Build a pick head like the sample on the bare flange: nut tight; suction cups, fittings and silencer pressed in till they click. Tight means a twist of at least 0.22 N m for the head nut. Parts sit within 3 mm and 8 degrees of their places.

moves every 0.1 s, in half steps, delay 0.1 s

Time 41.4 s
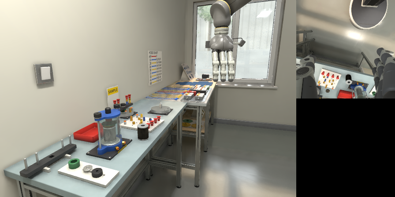C513 R583522469500600500484500401152t500408676i530590678m500590678r470590678e647418402

hold
B501500497
B504500489
B509500477
R500500502 B513500465
B517499455
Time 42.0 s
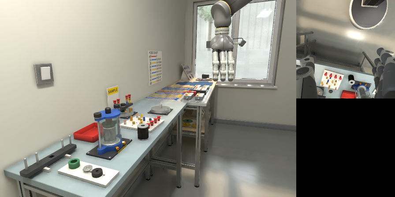C513 R585522473500600500480500402152t500408676i530590678m500590678r470590678e646418403

R501500502 B520499446
B523499439
B526498432
B527498427
R502500500 B528498425
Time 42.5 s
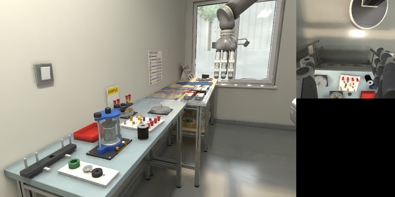C513 R599522493500600500458500409152t500408676i530590678m500590678r470590678e642418410

B529498424
B529498424
B528498425
B527498429
B525498436
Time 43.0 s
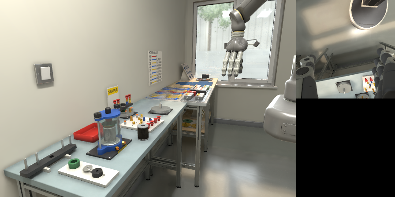C513 R622522511500600500434500425152t500408676i530590678m500590678r470590678e639418420

B522499444
B518499452
B514499460
R500500500 B511499471
R498500500 B507499482
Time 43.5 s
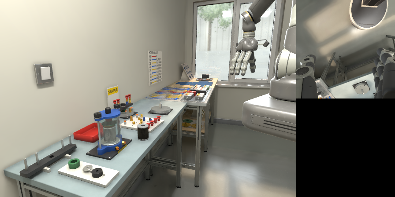C513 R640522520500600500421500439152t500408676i530590678m500590678r470590678e639418427

R496500499 B504499494
B510500505
B523500516
B538500525
R492502506 B549501533
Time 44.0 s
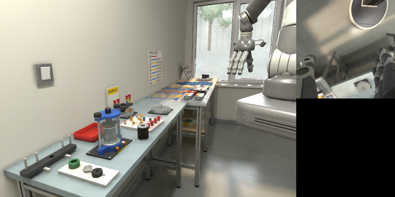C513 R634522526500600500421500439152t500408676i530590678m500590678r470590678e635418432

R495500503 B555502539
B555502539
B552502534
B543501528
B531501520
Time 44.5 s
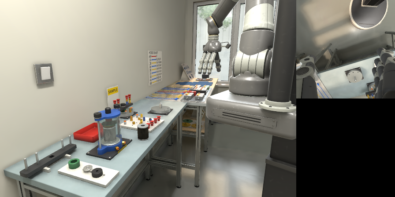C513 R600522546500600500429500429152t500408676i530590678m500590678r470590678e612418454

B516500511
R505498497
hold
hold
hold
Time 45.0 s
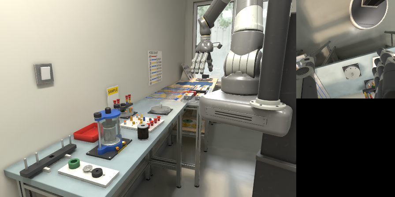C513 R589522551500600500432500427152t500408676i530590678m500590678r470590678e605418460

hold
R502500499
hold
hold
R496478499t500501500i500499500m500499500r500499500
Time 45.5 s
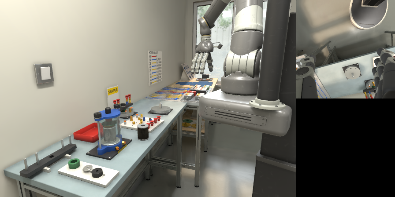C513 R590522551500600500432500427152t500408676i530590678m500590678r470590678e605418460

R488454497t500510500i500490500m500490500r500490500
R467430493t500512500i500488500m500488500r500488500
R440418491t500510499i500489499m500489499r500489499
R415418484t500508499i500490499m500490499r500490499
R399428476t500507500i500489500m500489500r500489500
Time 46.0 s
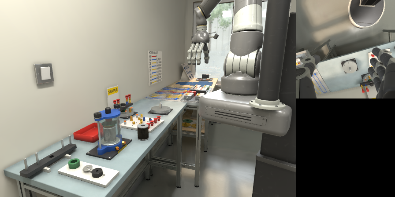C513 R580506550500600501432500427133t500420676i530576678m500576678r470576678e600416455

R393440468t500507500i500488500m500488500r500488500
R390450463498502500500t500507500i500488500m500488500r500488500
R388460455t500507499i500488500m500488500r500488500
R389466449t500508499i500488500m500488500r500488500
R392472439500500502500t500509500i500488500m500488500r500488500
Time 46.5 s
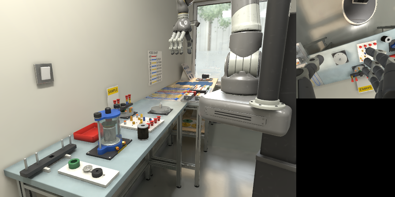C513 R554493541501600500431501428108t500429676i530560678m500560678r470560678e593415450

R393478433t500510500i500488500m500488500r500488500
R397484426500502502500t500511500i500488500m500488500r500488500
R402488423t500511500i500488500m500488500r500488500
R405492418t500511500i500495500m500495500r500495500
R407496412t500510500i500495500m500495500r500495500
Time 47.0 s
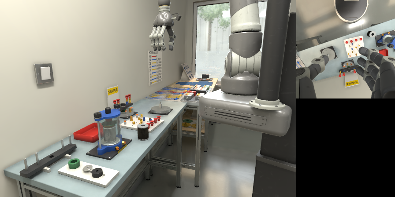C513 R522487519500600500430501428074t500444676i530541678m500541678r470541678e587414445

R412502409t500512500
R415506406500502502500t500512500
R418510402t500503500i500497500m500497500r500497500e497502514
R422514402t500511498i500493499m500493499r500493499e495504528
R424518402t500502500i500499500m500499500r500499500e489506534
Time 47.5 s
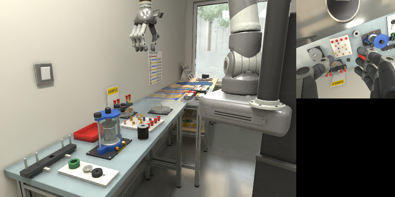C513 R499488494501600501429501429057t500457676i530537678m500537678r470537678e585414445

R425524398498500501500t500510498i500497499m500497499r500497499e479508540
R427528399t500500501i500504500m500504500r500504500
R428532401
R428536401500502502500t500497501
R430542402
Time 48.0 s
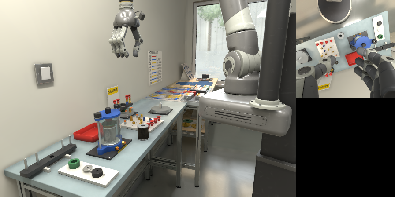C513 R479496466501600500429501430052t500461676i530537678m500537678r470537678e578417457

R432548404
R433552406
R432558410
R434564413e414542513
R435572417e412546506
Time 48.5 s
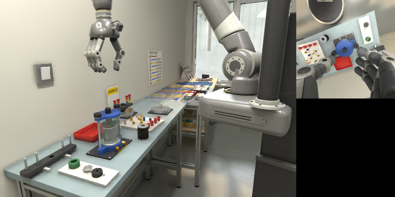C513 R460510439501600500428501430054t500461676i530537678m500537678r470537678e556425464

R437578424499502504500e414550497
R440584429
R442592436
R446600445
R450606452500500502500
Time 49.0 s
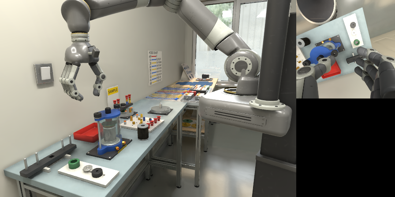C513 R445530420501600500428501431054t500461676i530537678m500537678r470537678e532440461

R457610460
R463616468e441568489
R471620478e448570495
R477620484e456566495
R485604492e466556497
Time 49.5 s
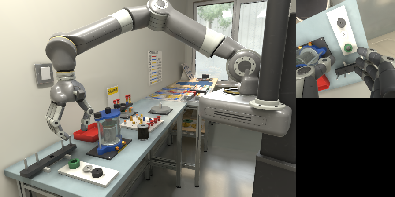C513 R433564408501600500427501431054t500461676i530537678m500537678r470537678e513459456

R492586498
R495564503
R497544503
R499522504
R501506502
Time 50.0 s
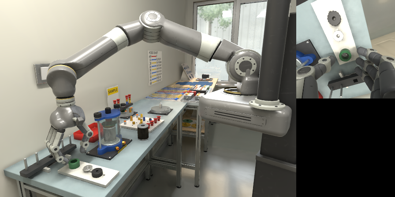C513 R432583407501600500428501431054t500461676i530537678m500537678r470537678e506471455

hold
hold
R499508504
R499520506
R499530506500502500500
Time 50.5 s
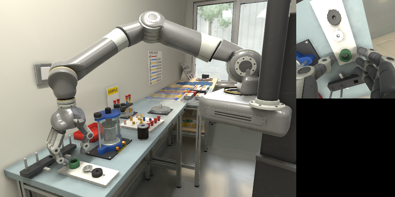C513 R432585407500600500428500431054t500461676i530537678m500537678r470537678e506471455

R500534502
R500528500
R500520500
R500510500
hold
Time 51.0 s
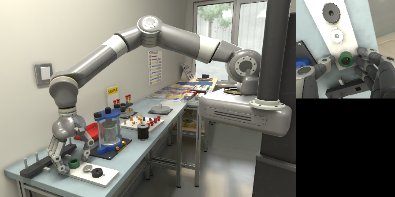C513 R431592408500600500427500432054t500461676i530537678m500537678r470537678e504475455

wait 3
Rt500509500i500492501m500492501r500492501
Rt500512500i500489501m500489501r500489501
Ri500489500m500489500r500489500
Rt500504499i500498499m500498499r500498499
Rt500506498i500498499m500497499r500498499
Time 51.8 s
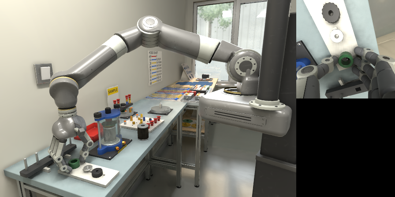C513 R431592408500600500427500432036t500469676i530528678m500529679r470528678e504475455

Rt500510497i500497499m500495498r500497499
R500490500m500494498
R500472500i500496499m500492498r500496499
R501444502m500490498e515470508
R505416505m500489498e522456510
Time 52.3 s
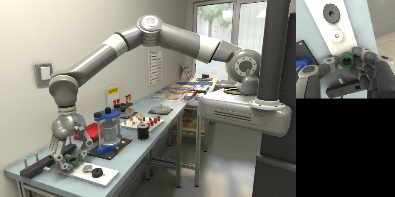C513 R431591408500600500427500432034t500474675i530525677m500531678r470525677e505474455

R505394512e531442508
R510384519i500499500r500499500e538436512
R517382531e545434518
R522384545e552436522
R528392559e557438527
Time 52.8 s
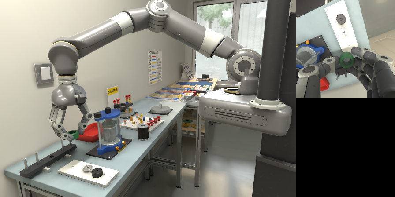C513 R433565411499600500427499431034t500474675i530523677m500531679r470523677e514458459

R536402569e562440530
R543416583e568444534
R548430595e571450537
R550444602e573456537
R553458607e574462535
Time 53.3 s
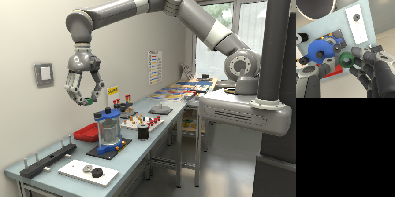C513 R442538429499600500427499431034t500474675i530522677m500531679r470522677e533441468

R556470611e572468533
R557480614e569474530
R557492614e565480527
R557500614e559484526
R555504615e555490527
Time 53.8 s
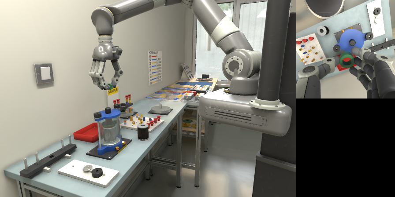C513 R459529462499600500427499431034t500474675i530522677m500531679r470522677e553433476

R556510613
R557516614
R556518611
R557522610
R557526610e537512534
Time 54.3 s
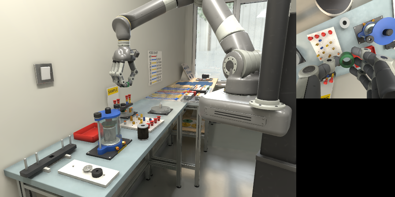C513 R474532493500600500427500432034t500474675i530522677m500531679r470522677e567431483

R555530609e533518540
R555534609
R555536609
R553538607
R553540607
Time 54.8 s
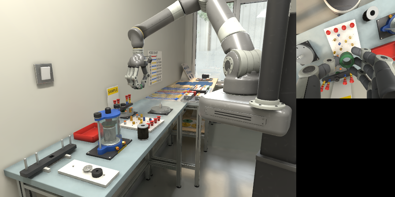C513 R489540523500600499427500431034t500474675i530522677m500531679r470522677e576436493

R553542607e524536543
R552544604e523540545
R552546604t500506499m500488497e520542544
R552548602e516546543
R552552602
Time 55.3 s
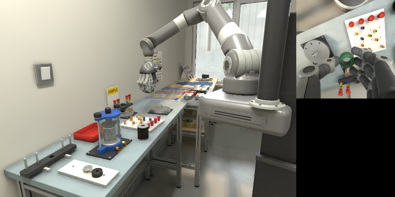C513 R502551550500600499427500431034t500474675i530522677m500531679r470522677e582446506

R551554600
R549554599
R545554590m500489497
R539550574
R527540555t500506498
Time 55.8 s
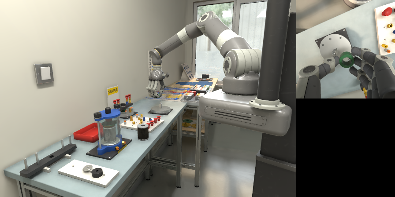C513 R516566578500600499427499432034t500473676i530522677m500530679r470522677e584462517

R514530533m500490497
R506518516t500505499
hold
hold
hold
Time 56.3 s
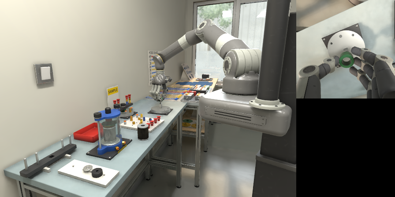C513 R522575589500600499427500432034t500473676i530522677m500530678r470522677e583469521

hold
R500500500
R500502500m500491498
R500510498498500500500
R503516497497500497500r500501501
R502522499497500497500i500501501e496520509
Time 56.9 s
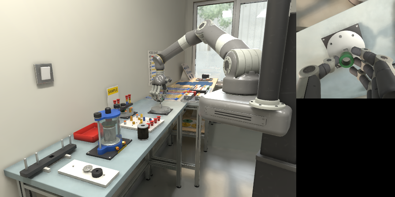C513 R522575588500600499427500432034t500472676i530522677m500530678r470522677e583469521

R500522500e502520509
R500524500
R500524498t500504499m500492498
R500530500
R500536500m500493499
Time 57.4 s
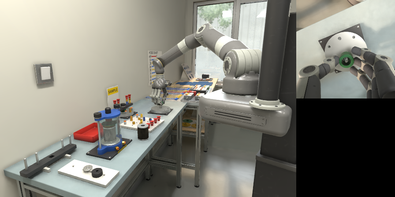C513 R522583588502600498427500432034t500472676i530524678m500530678r470524678e583474523

R500532500
R500520500t500503499
Ri500501500m500493498r500501500
R500502500
hold
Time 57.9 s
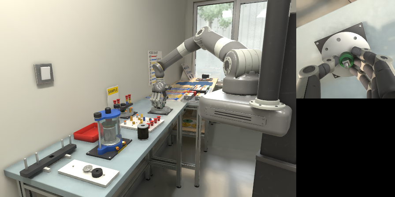C513 R522588588501600498427500432035t500472676i530524678m500530679r470524678e582477524

Rt500504499m500493498
Ri500499500m500494499r500499500
Rt500501500i500499500m500498500r500499500
Rt500499500i500501500m500501500r500501500
Rt500498500i500503500m500502500r500503500
Rt500496500i500505500m500503500r500505500
Rt500495500i500505500m500504500r500505500
Rt500486499i500513500m500512499r500513500
Rt500486499m500513499
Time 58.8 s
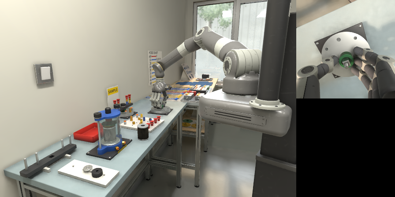C513 R522589588501600498427500432043t500467676i530529678m500534679r470529678e582478524

Rt500491499m500509499
Rt500498500m500501500
R500496500m500496500
R500478500
R500458498
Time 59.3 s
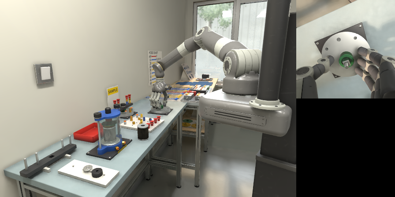C513 R522588588502600498427500432061t500457676i530539678m500542678r470539678e582477524

R500444498
R495440497500502500500
R474446481500506500500
R452454461500508500500
R431460441498512500500e474470481
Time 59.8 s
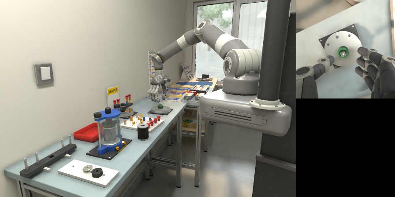C513 R520575586501600498426500433059t500458676i530539678m500540678r470539678e582469521

R416464427498518500500e466474481
R408472416500520500500
R406476414500520500500
R409480413500520500500
R411482411500520500500
